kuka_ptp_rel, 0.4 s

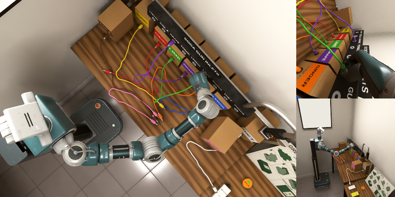R joints 68 39 -29 63 86 -79 -97, 720 -259 280, 66 3 -75, -4 100 0, 4, tips 16 33 124, 17 60 126, 7 45 63, -10 43 56, -22 42 50. Torso joints 730. Base. Camera 390 -240 1338, 6 6 -100, 77 -63 1

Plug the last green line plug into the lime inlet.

PTP_REL {A1 -3.23, A2 2.86, A3 1.33, A4 6.48, A5 0.93, A6 0.06, A7 2.89}
GRIP(8.6)
SET_thumb({thumb_x -0.2, thumb_y -12.3, thumb_z 3.8})
SET_index({index_x -2.7, index_y 14.3, index_z 4.3})
SET_ring({ring_x 0.1, ring_y -1.3, ring_z 0.4})
SET_base({forward 0.4, left -0.1, turn_left 0.05})
